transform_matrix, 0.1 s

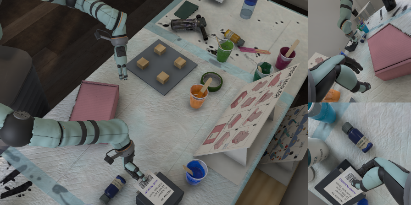R 686 -260 75, 80 -50 -34, -29 18 -94, 8, tips 13 28 104, 18 48 106, 4 47 105. L 524 131 131, 3 -6 -100, -43 90 -7, 37, tips 12 -14 105, 18 -63 105, 3 -64 105. Base. Camera 740 -642 1089, -6 57 -82, 98 17 5
right matrix: -0.528 -0.291 0.798 0.686 -0.849 0.179 -0.496 -0.260 0.002 -0.940 -0.342 0.075; gripper: 0.008; thumb: 0.013 0.028 0.104; index: 0.018 0.048 0.106; middle: 0.004 0.047 0.105
left matrix: -0.902 -0.432 0.026 0.524 -0.433 0.900 -0.060 0.131 0.003 -0.065 -0.998 0.131; gripper: 0.037; thumb: 0.012 -0.014 0.105; index: 0.018 -0.063 0.105; middle: 0.003 -0.064 0.105
base: 0.000 0.000 0.000

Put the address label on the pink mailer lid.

right matrix: -0.528 -0.291 0.798 0.686 -0.850 0.179 -0.496 -0.260 0.002 -0.940 -0.342 0.075; gripper: 0.000; thumb: 0.013 0.032 0.104; index: 0.018 0.042 0.106; middle: 0.004 0.042 0.105
left matrix: -0.902 -0.432 0.026 0.524 -0.432 0.900 -0.060 0.131 0.003 -0.065 -0.998 0.131; thumb: 0.012 -0.015 0.105
